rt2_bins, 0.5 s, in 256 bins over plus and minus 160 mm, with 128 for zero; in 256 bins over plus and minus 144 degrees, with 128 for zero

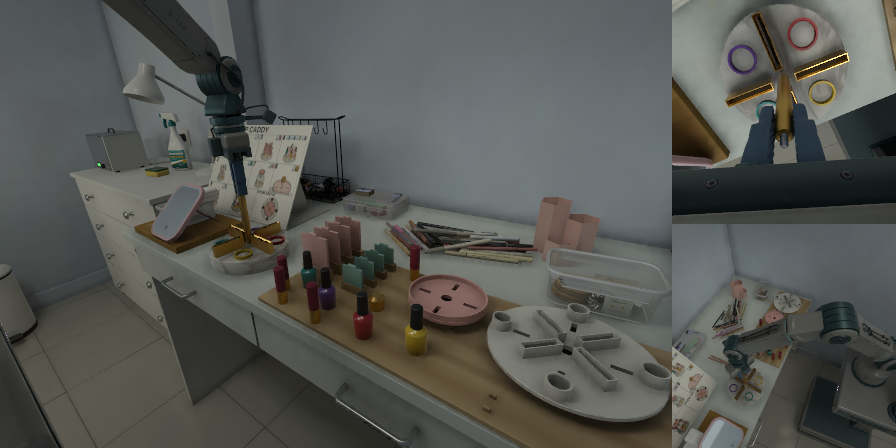R 589 235 165, 0 0 -100, -39 -92 0, 15. Base. Camera 177 -368 349, 72 59 -37, 61 -79 -7

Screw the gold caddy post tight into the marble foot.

0 128 127 128 128 128 71 255 128 128 128
